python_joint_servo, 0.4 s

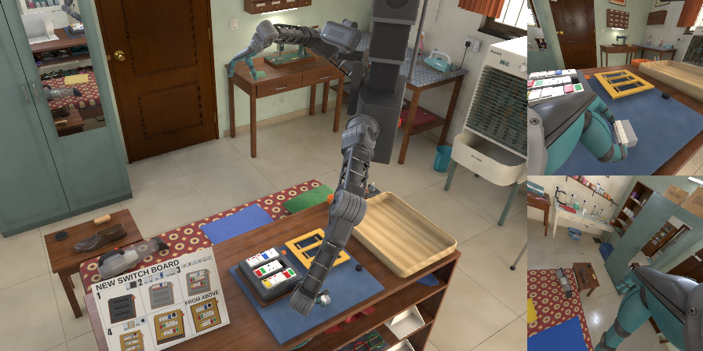R joints 123 8 -90 68 -93 88 -120, 586 39 652, 0 0 -100, 100 0 0, 96, tips 15 -12 123, 21 106 124, 4 106 125, -13 107 122. L joints -36 79 -30 55 -23 79 66, 63 599 47, -47 -35 -81, -61 79 1, 25, tips 15 -18 124, 16 -72 125, 6 -44 70, -10 -41 61. Torso joints 505. Base. Camera -79 1680 1380, 27 -77 -58, -94 -33 0
right.servo_j([2.148, 0.148, -1.568, 1.195, -1.631, 1.538, -2.093])
right.gripper.move(0.096)
right.move_thumb(0.015, -0.012, 0.123)
right.move_index(0.021, 0.106, 0.124)
right.move_middle(0.004, 0.106, 0.125)
right.move_ring(-0.013, 0.107, 0.122)
left.servo_j([-0.637, 1.374, -0.519, 0.965, -0.403, 1.385, 1.156])
left.gripper.move(0.025)
left.move_thumb(0.015, -0.018, 0.124)
left.move_index(0.016, -0.072, 0.125)
left.move_middle(0.006, -0.044, 0.070)
left.move_ring(-0.010, -0.041, 0.061)
torso.move(0.505)
base.move(0.000, 0.000, 0.000)

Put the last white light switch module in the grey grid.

left.servo_j([-0.818, 1.787, -0.805, 1.369, 0.329, 1.088, 0.684])
left.gripper.move(0.010)
left.move_thumb(0.017, -0.039, 0.120)
left.move_index(0.018, -0.052, 0.120)
left.move_middle(0.006, -0.044, 0.065)
left.move_ring(-0.010, -0.042, 0.057)
